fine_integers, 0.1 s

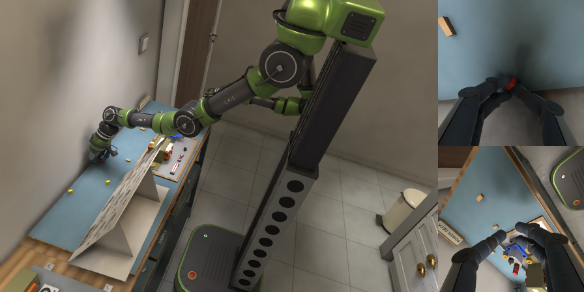R 359 -262 143, 34 0 -94, -79 54 -29, 13, tips 0 -16 146, 12 15 147, -12 14 146. L 671 139 43, 16 -19 -97, 35 93 -12, 0, tips 0 8 145, 12 -10 147, -12 -4 146. Base. Camera 132 1035 1021, 6 -78 -62, -95 -24 21
35863,-26164,14286,-13478,24821,-2388,1320,0,-1581,14589,1152,1491,14698,-1152,1406,14644,67116,13882,4329,5131,28986,-2347,0,0,772,14518,1151,-1037,14721,-1152,-449,14559,0,0,0

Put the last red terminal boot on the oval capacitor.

35847,-26167,14293,-13479,24822,-2389,1304,0,-1607,14567,1152,1554,14705,-1151,1457,14698,67119,13878,4344,5131,28983,-2346,0,0,358,14395,1151,-314,14468,-1151,-349,14562,-9,-2,0
